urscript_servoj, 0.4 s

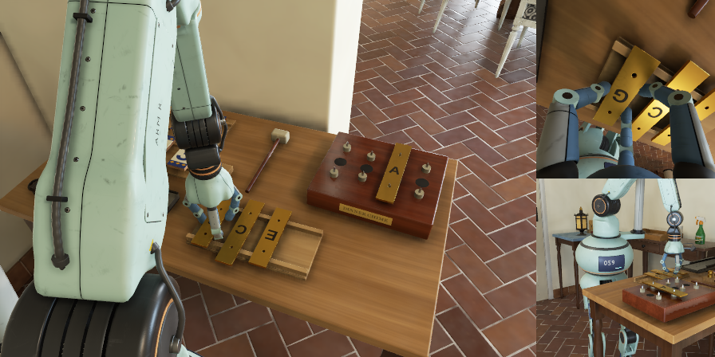R joints -38 35 125 -17 16 123, 292 250 28, 1 0 -100, 36 -93 0, 42, tips 0 -32 147, 23 15 145, -23 15 145. Torso joints 292. Base. Camera -37 -237 693, 51 51 -69, 67 -74 -5
servoj([-0.6705, 0.6034, 2.1755, -0.2888, 0.2726, 2.1477])
rq_move(179)
set_thumb([0.000, -0.032, 0.147])
set_index([0.023, 0.015, 0.145])
set_middle([-0.023, 0.015, 0.145])
set_torso([0.292])
set_base([0.000, 0.000, 0.0000])

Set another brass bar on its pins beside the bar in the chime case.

servoj([-0.6362, 0.4864, 2.1626, -0.1916, 0.3952, 1.9137])
rq_move(206)
set_thumb([0.000, -0.022, 0.144])
set_index([0.019, 0.007, 0.143])
set_middle([-0.019, 0.007, 0.143])
